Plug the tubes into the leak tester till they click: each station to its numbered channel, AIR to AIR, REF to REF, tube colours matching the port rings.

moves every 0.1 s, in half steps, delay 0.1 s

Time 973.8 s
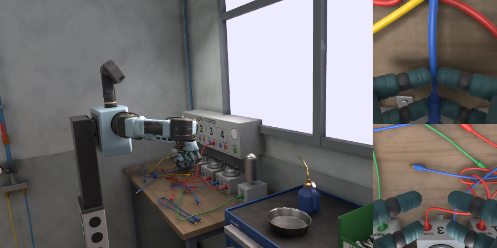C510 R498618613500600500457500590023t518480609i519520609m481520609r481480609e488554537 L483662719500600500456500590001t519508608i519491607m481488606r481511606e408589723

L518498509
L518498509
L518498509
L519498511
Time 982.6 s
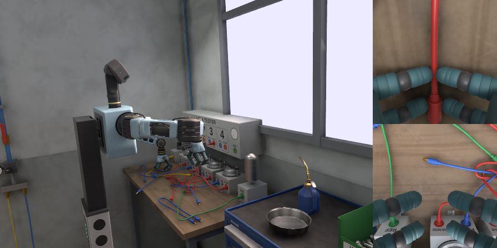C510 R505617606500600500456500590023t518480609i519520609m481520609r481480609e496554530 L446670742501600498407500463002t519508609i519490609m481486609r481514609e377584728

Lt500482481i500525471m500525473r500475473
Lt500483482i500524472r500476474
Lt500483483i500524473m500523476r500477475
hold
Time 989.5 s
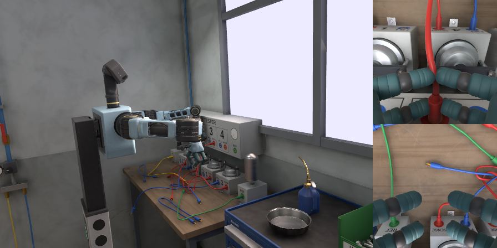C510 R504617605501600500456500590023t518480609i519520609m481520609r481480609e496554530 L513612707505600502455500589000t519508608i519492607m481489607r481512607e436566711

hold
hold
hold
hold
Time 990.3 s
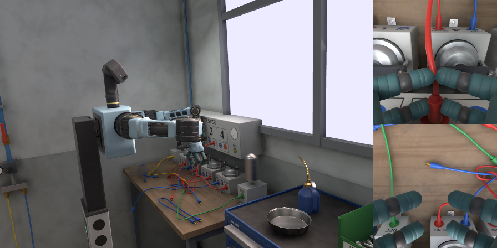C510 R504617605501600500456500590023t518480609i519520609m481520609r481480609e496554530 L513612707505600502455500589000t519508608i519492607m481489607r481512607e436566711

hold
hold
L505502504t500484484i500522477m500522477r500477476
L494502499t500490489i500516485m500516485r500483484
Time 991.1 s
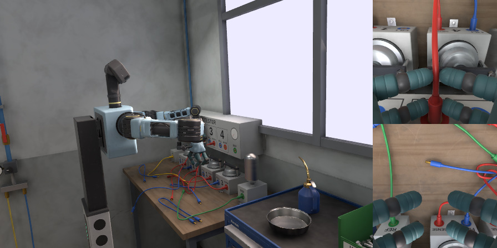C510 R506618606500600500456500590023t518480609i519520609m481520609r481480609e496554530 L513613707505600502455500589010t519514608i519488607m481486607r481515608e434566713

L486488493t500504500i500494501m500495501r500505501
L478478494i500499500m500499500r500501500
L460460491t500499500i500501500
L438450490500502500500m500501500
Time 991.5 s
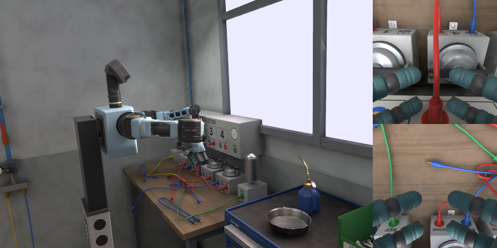C510 R506618606500600500456500590023t518480609i519520609m481520609r481480609e496554530 L511611706504600502455500589025t519521609i519480609m481480609r481520609e433567714

L404476496499512502500
L377518502499524502500t500499500e402524568
L358560509498536504500
L352584512498546504500
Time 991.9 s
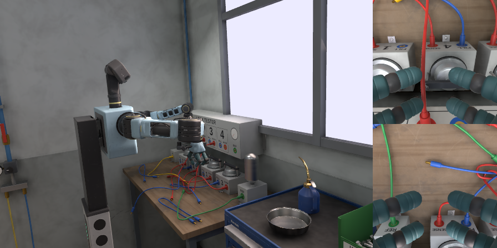C510 R506618606500600500456500590023t518480609i519520609m481520609r481480609e496554530 L497608705505600502461500592023t519520609i519480609m481480609r481520609e424568722

L351596514497554505500
L351600514497560505500
L352600512497562505500
L352600512499564506500
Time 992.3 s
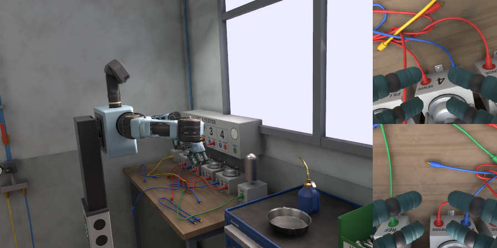C510 R505618606500600500456500590023t518480609i519520609m481520609r481480609e496554530 L475623708504600500489500599023t519519609i519480609m481480609r481520609e403573731

L352600512499562506500
L353600513499560506500
L356598512500554504500
L362594513500546504500
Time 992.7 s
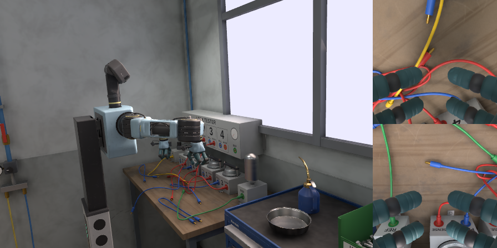C510 R505617606500600500456500590023t518480609i519520609m481520609r481480609e496554530 L452639710501600500522500598023t519519609i519480609m481480609r481520609e382571734

L377582511499532502500
L396568507499520502500
L431544504
L462524501
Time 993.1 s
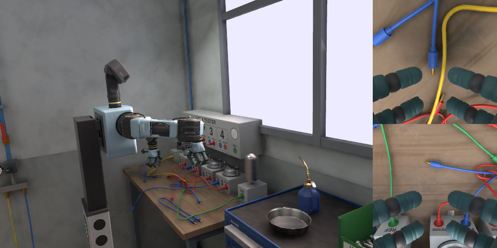C510 R505617606500600500456500590023t518480609i519520609m481520609r481480609e496554530 L434652712500600499538501592023t519519609i519480609m481480609r481520609e368566733

hold
hold
hold
hold
L496520500502500501500
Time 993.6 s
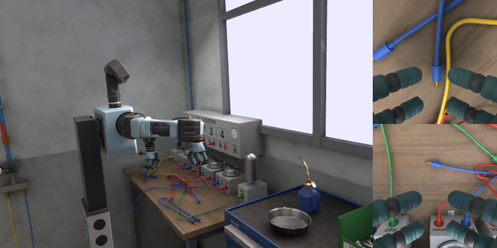C510 R505618606500600500456500590023t518480609i519520609m481520609r481480609e496554530 L431654712500600499539501592023t519519609i519480609m481480609r481520609e365564733

L490542502
L488560503503500504500
L488564503
L490560502
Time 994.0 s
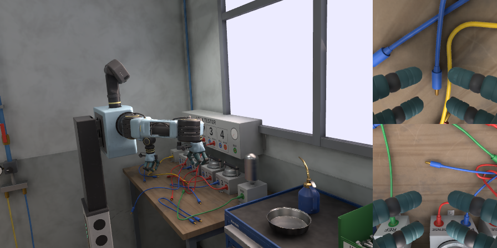C510 R505617606500600500456500590023t518480609i519520609m481520609r481480609e496554530 L430659713499600500539501592023t519519609i519480609m481480609r481520609e366567733

L492550498502498501500
L491534487
L487520476
L485512466
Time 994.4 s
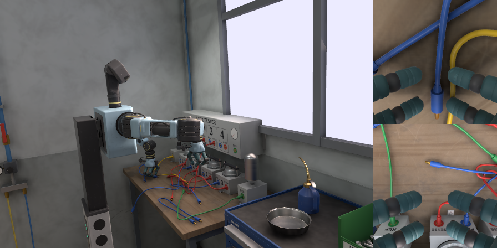C510 R505618606500600500456500590023t518480609i519520609m481520609r481480609e496554530 L428667713498600501539500592023t519519609i519480609m481480609r481520609e368571732

L484508463
L489510477
L495512493
L499512502
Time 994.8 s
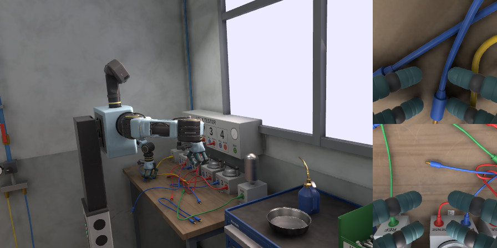C510 R505617606500600500456500590023t518480609i519520609m481520609r481480609e496554530 L426669708498600501539500592023t519519609i519480609m481480609r481520609e368572732

hold
Lt500501501
Lt500496501i500505500m500504501r500496501
hold
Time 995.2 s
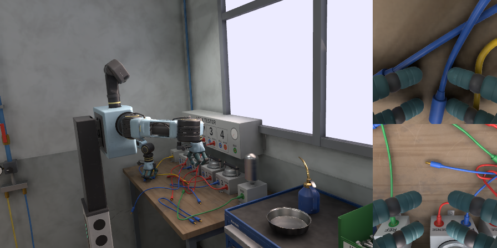C510 R505617606500600500456500590023t518480609i519520609m481520609r481480609e496554530 L426670708498600501539500592022t519519608i519481609m481481608r481519608e369573732

L499506502t500496500
Lt500496500i500504500m500504501r500496501
Lt500496501i500504501
Lt500496501i500504501m500501502r500496502
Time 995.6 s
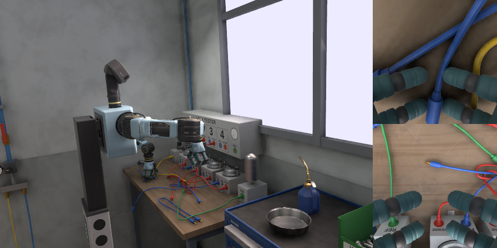C510 R505618606500600500456500590023t518480609i519520609m481520609r481480609e496554530 L427670708498600501539500592012t519514608i519486608m481485608r481515608e369573732

Lt500496501i500504501m500498502r500502502
Lt500495500i500505500m500498501r500502501
Lt500495500i500505500
Lt500495500i500505500
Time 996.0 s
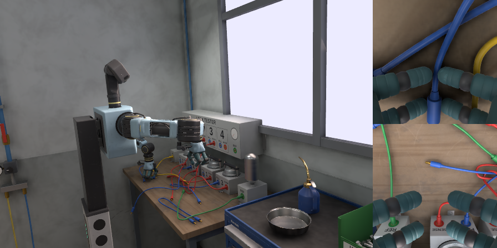C510 R505618606500600500456500590023t518480609i519520609m481520609r481480609e496554530 L427670708498600501539500592003t519509609i519490609m481485608r481514608e369573732

Lt500500501i500505500
Lt500497497i500506496m500505497r500495497
Lt500490491i500516486m500517488r500483488
Lt500484483i500522474m500524477r500476477
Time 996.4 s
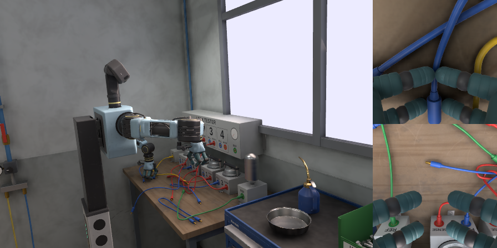C510 R505618606500600500456500590023t518480609i519520609m481520609r481480609e496554530 L427670708498600501539500592000t519508609i519492609m481485608r481514608e369573732

Lt500483483i500523472m500524476r500477476
Lm500523476
hold
hold
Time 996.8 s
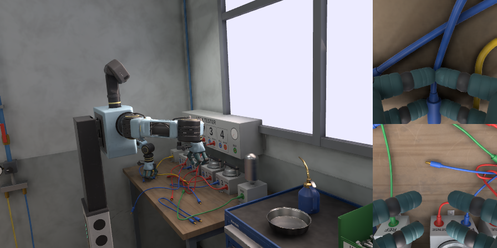C510 R505617606500600500456500590023t518480609i519520609m481520609r481480609e496554530 L427670708498600501539500592000t519507607i519494608m481488607r481511607e369573732

L499468502
L503434508
L517404528502488501500
L534398554501476503500
L554416586502458505500
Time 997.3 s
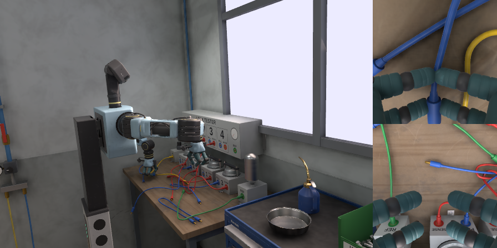C510 R505618606500600500456500590023t518480609i519520609m481520609r481480609e496554530 L427663710498600501538500593000t519507607i519493608m481488607r481511607e367569732

L569444609501446507500
L579470625501436507500e555520507
L583486632501430507500e569530505
L585496635501430507500e584536501
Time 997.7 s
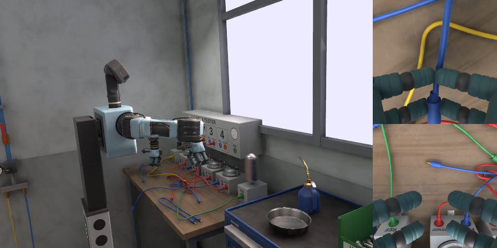C510 R505617606500600500456500590023t518480609i519520609m481520609r481480609e496554530 L437653725494600501513500599000t519507607i519493608m481488607r481511607e370568734

L586502633501430507500e598540495
L586516624499436506500
L586530611500446504500
L575546583501462503500
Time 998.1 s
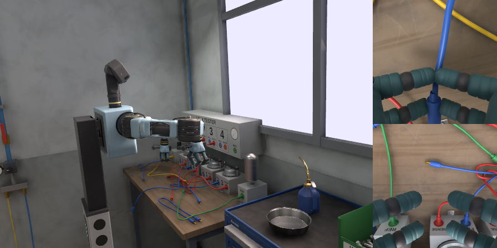C510 R505617606500600500456500590023t518480609i519520609m481520609r481480609e496554530 L450653746490599497476501597000t519507607i519493608m481488607r481511607e384573733

L561556557504476502500
L539544530
L520526514
Lt500484485
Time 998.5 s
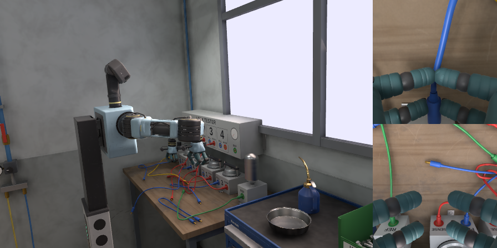C510 R506618606500600500456500590023t518480609i519520609m481520609r481480609e496554530 L461660757489599494459501591000t519507607i519493608m481488607r481511607e402580728

L500504500
hold
hold
hold
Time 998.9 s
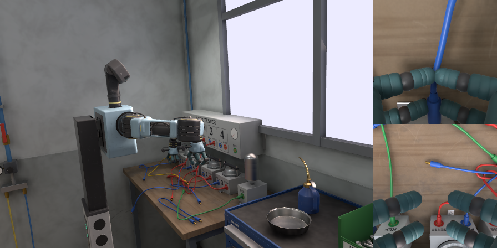C510 R505617606500600500456500590023t518480609i519520609m481520609r481480609e496554530 L462662758489599495459500591000t519507607i519493608m481488607r481511607e404580727

hold
L504498500
L508498502498500499500
L513498504
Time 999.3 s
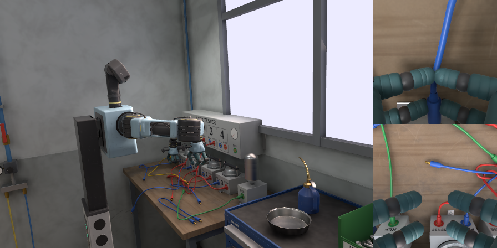C510 R505617606500600500456500590023t518480609i519520609m481520609r481480609e496554530 L463662758489599496459500591000t519506607i519493608m481488607r481511607e404581727

L515498505
L516498508
L519498507
L516498508
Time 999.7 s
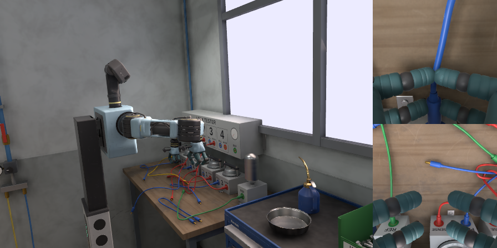C510 R505618606500600500456500590023t518480609i519520609m481520609r481480609e496554530 L465662759490599494459501591000t519506607i519493608m481488607r481511607e408581725

L517498506503500499500
L521498508504500497500
L522500509
L524500510502500496500
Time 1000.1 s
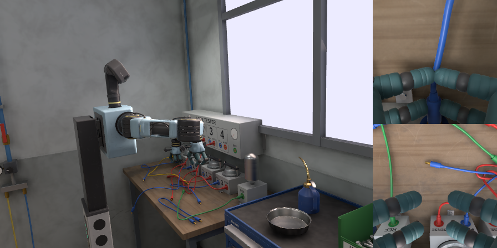C510 R505617606500600500456500590023t518480609i519520609m481520609r481480609e496554530 L467662760490599495459500591000t519506607i519493608m481487607r481511607e413581723

L524498510
L521498508
hold
hold
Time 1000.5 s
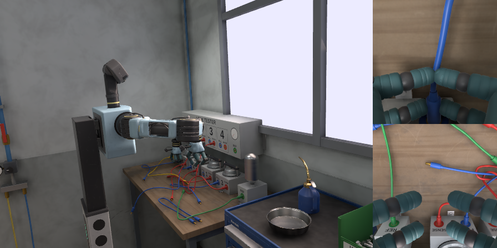C510 R504617605500600500456500590023t518480609i519520609m481520609r481480609e496554531 L468662761492600496459500591000t519506607i519493608m481487607r481511607e417581721

hold
hold
hold
L503500499t500487487i500521476m500521479r500480480
L490498493t500496495i500510489m500512490r500489491
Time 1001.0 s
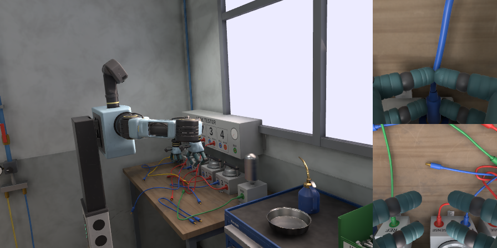C510 R504617605501600500456500590023t518480609i519520609m481520609r481480609e496554530 L469662761492600496459500591000t519506607i519493608m481487607r481511607e418581720

L488498492t500508501i500494499m500499500r500503500
L488500492t500513503i500487501m500493502r500509502
L491498491t500514504i500485502m500493503r500509503
L488496492t500509502m500493502r500508502
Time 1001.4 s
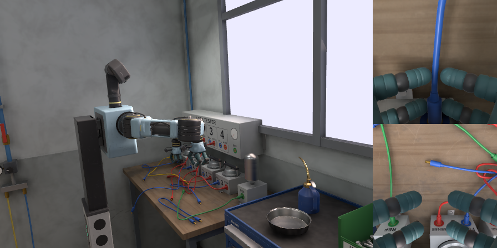C510 R506618606500600500456500590023t518480609i519520609m481520609r481480609e496554530 L468662761492600496459500591013t519515608i519486608m481484608r481516608e411581724

L486486491t500502500i500496500m500497501r500503501
L481476489
L474456481i500501500m500501500r500499500
L466436465500504500500
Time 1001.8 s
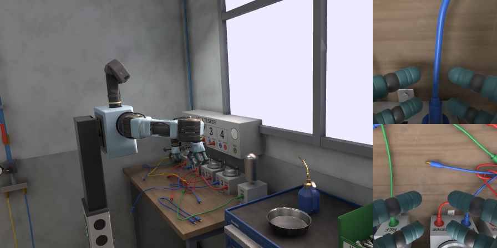C510 R505617606500600500456500590023t518480609i519520609m481520609r481480609e496554530 L466660759492600496459500591024t519520609i519480609m481480609r481521609e408581726

L455434433501522498500
L446442400500542496500e396464536
L444462377500564496500e403466526
L447478367498580495500
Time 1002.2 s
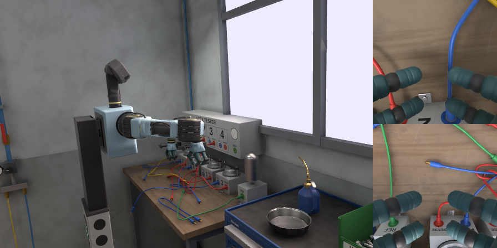C510 R505618606500600500456500590023t518480609i519520609m481520609r481480609e496554530 L460651750493600499471499596023t519520609i519480609m481481609r481520609e394577731

L449492366496588494500
L454498371496592494500
L453502368495588493500
L454504371495582493500
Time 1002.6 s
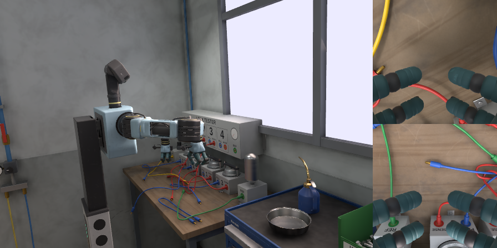C510 R505618606500600500456500590023t518480609i519520609m481520609r481480609e496554530 L453650730496600501516499599023t519520609i519480609m481481609r481520609e382572734

L459516384496562494500
L466528406497540496500
L479526438
hold
